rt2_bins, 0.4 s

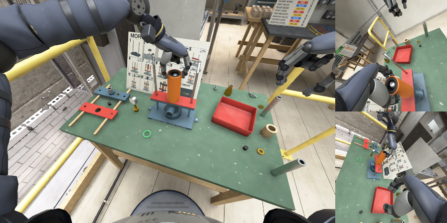R 365 -302 1076, 0 0 -100, 78 63 0, 38, tips 15 20 125, 23 73 125, 6 73 126, -10 40 66, -22 39 59. L 524 -25 997, 2 1 -100, -21 98 0, 48, tips 15 -15 124, 25 -77 126, 7 -78 125, -10 -43 56, -22 -41 51. Base. Camera 127 0 1263, 64 0 -77, 0 -100 0

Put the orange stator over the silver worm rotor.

0 86 96 77 128 130 204 156 128 128 128 128 128 128 128 128 128 128 128 128 128 128 128 129 129 145 128 128 128 86 128 136 128 128 120 128 128 120 128 128 130 130 128 129 129 128 128 128
